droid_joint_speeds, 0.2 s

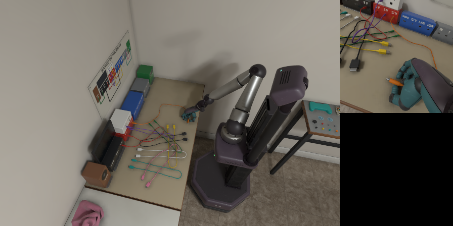R joints 105 47 67 135 -5 9 -38, 364 -108 -3, 3 37 -93, 100 -4 2, 9, tips 17 30 106, 18 64 108, 6 43 74, -10 40 66, -21 40 59. Torso joints 586. Base. Camera 287 805 1220, 14 -61 -78, -97 -23 0

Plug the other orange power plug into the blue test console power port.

[0.00, 0.00, 0.00, 0.00, 0.00, 0.00, 0.00, 0.98, 0.002, 0.026, 0.002, 0.005, -0.026, 0.001, 0.000, 0.000, 0.000, 0.000, 0.000, 0.000, 0.000, 0.000, 0.000, 0.000, 0.000, 0.000, 0.00]
